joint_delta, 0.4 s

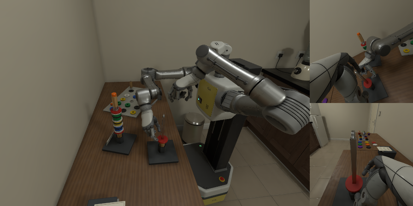R joints 89 24 -69 97 99 -49 35, 516 235 126, -45 20 -87, 44 90 -2, 35, tips 14 15 126, 16 86 128, 7 47 79, -11 44 70. L joints 116 91 -69 127 -77 85 -113, 409 211 321, 0 -10 -100, -100 -1 0, 38, tips 13 -13 128, 16 -88 129, 7 -47 80, -10 -43 71. Torso joints 563. Base. Camera 690 834 710, -21 -83 -52, -97 23 2

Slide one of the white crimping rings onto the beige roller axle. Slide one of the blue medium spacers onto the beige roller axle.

R487594515515530486479498t500503499i500497498m500500501r500500501 L488353483534425450699494t501498497i500503497m499500500r499500500 B500500500
